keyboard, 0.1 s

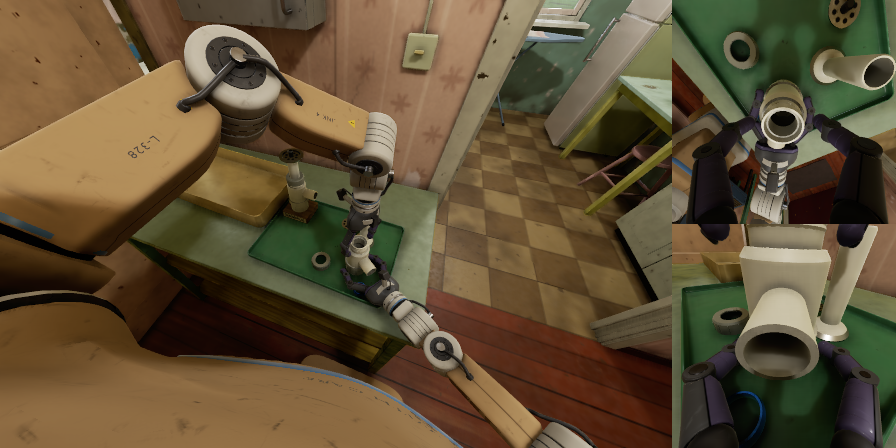R 66 600 338, -50 26 82, 85 0 52, 80, tips 0 -49 146, 0 47 146. L 63 494 342, 0 100 0, 74 0 67, 68, tips 0 42 146, 0 -42 147. Base. Head 21 50. Camera 625, 0 77 64, 100 0 0

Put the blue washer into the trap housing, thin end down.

R> x2 L> x2
